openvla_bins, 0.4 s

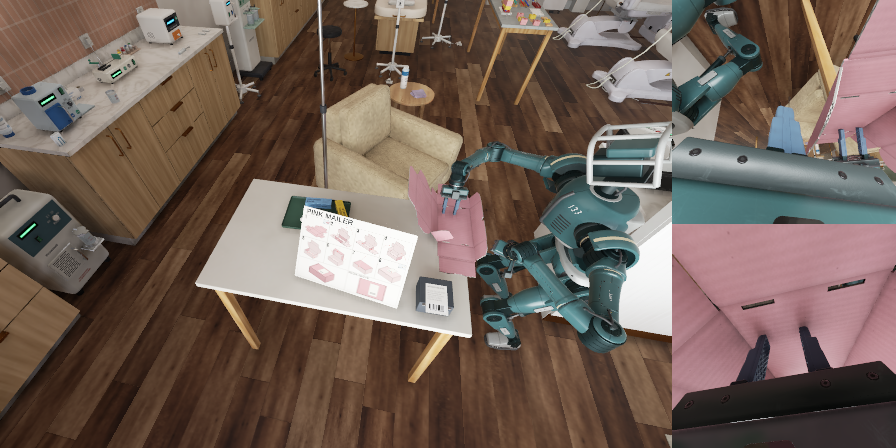R 534 -59 1435, -8 90 43, 98 14 -12, 40. L 663 115 1245, 10 10 99, -87 -47 14, 0. Base. Camera 1929, 0 -64 -76

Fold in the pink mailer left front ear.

128 128 128 128 128 128 93 124 129 128 130 128 130 0 128 128 128
